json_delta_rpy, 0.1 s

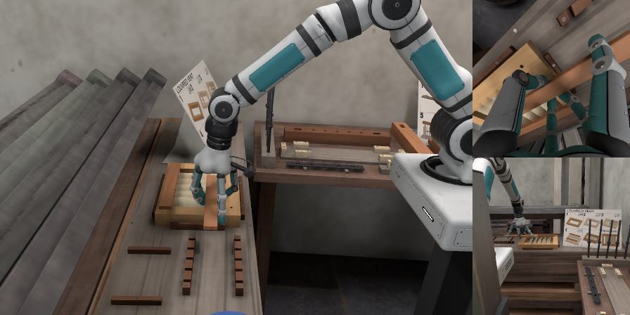R 647 -19 893, 11 0 -99, 99 1 11, 29, tips 0 -24 146, 90 -29 145, 12 18 145, -12 18 146, -98 -32 141. Camera 619 901 1446, -3 -90 -43, -100 2 4

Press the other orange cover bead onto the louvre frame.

{"arm": {"position": {"x": -8.0, "y": -22.1, "z": -0.9}, "rotation": {"roll": 0.3, "pitch": 0.8, "yaw": 0.0}, "grip": 0.09}}
